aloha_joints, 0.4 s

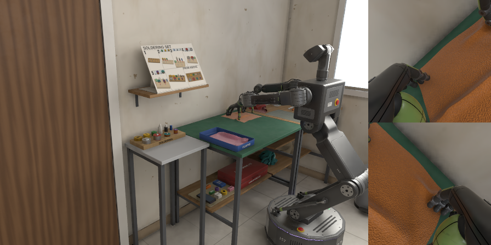R joints 83 14 -95 37 -96 52 -166, 697 -158 21, -14 -4 -99, 97 20 -14, 70, tips 15 4 124, 21 89 126, 4 89 125, -13 90 121, -28 91 109. L joints 78 12 -92 61 43 -56 63, 672 38 19, 11 1 -99, -99 4 -11, 95, tips 15 6 124, 21 -102 125, 4 -104 125, -13 -103 122, -28 -101 104. Torso joints 363. Base. Camera -854 1781 711, 74 -59 -31, -62 -78 0
[1.358, 0.208, -1.601, 1.073, 0.743, -0.974, 1.106, 0.98, 0.015, 0.006, 0.124, 0.021, -0.102, 0.125, 0.004, -0.104, 0.125, -0.013, -0.103, 0.122, -0.028, -0.101, 0.104, 1.442, 0.251, -1.654, 0.640, -1.679, 0.913, -2.902, 0.73, 0.015, 0.004, 0.124, 0.021, 0.089, 0.126, 0.004, 0.089, 0.125, -0.013, 0.090, 0.121, -0.028, 0.091, 0.109, 0.363, 0.000, 0.000, 0.000]

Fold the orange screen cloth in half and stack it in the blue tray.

[1.351, 0.211, -1.604, 1.085, 0.732, -0.976, 1.119, 0.95, 0.018, 0.003, 0.124, 0.021, -0.101, 0.125, 0.004, -0.100, 0.125, -0.013, -0.101, 0.122, -0.028, -0.100, 0.105, 1.437, 0.241, -1.650, 0.619, -1.671, 0.916, -2.918, 0.74, 0.015, 0.007, 0.124, 0.021, 0.088, 0.126, 0.004, 0.093, 0.126, -0.013, 0.087, 0.121, -0.028, 0.089, 0.109, 0.363, 0.000, 0.000, 0.000]
